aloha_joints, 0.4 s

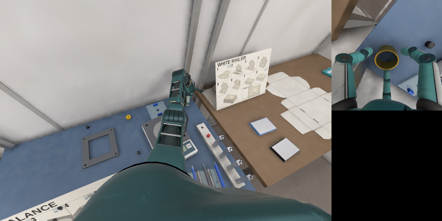R joints 27 52 47 -28 -70 -134, 601 -315 31, 0 0 -100, -34 94 0, 75, tips 0 -46 153, 40 23 153, -40 23 153. Torso joints 651. Base. Camera 100 -22 687, 56 -18 -81, -30 -95 0
[0.464, 0.914, 0.815, -0.487, -1.224, -2.335, 0.51, 0.000, -0.046, 0.153, 0.040, 0.023, 0.153, -0.040, 0.023, 0.153, 0.651, 0.000, 0.000, 0.000]

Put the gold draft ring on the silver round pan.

[0.464, 0.914, 0.816, -0.487, -1.224, -2.335, 0.38, 0.000, -0.036, 0.153, 0.031, 0.018, 0.153, -0.031, 0.018, 0.153, 0.651, 0.000, 0.000, 0.000]
